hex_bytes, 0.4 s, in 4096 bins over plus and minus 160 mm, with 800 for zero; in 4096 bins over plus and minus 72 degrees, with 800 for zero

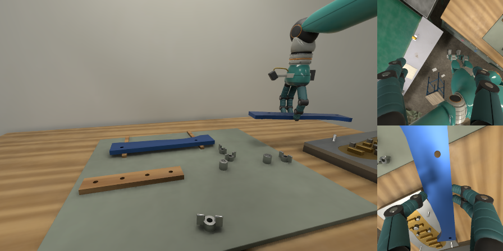R 328 123 567, 1 100 1, 7 -1 100, 45, tips 0 -33 145, 12 28 146, -12 30 147. L -387 -251 -177, 0 100 0, 70 0 72, 126, tips 0 75 145, 12 -74 147, -12 -74 147. Base. Head -46 16. Camera 1067, 0 28 96, 100 0 0

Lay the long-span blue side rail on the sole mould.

38374F8177FC80071DC32800800800800800800800800800800800800800800800000800800800800800800800800800800800800800800
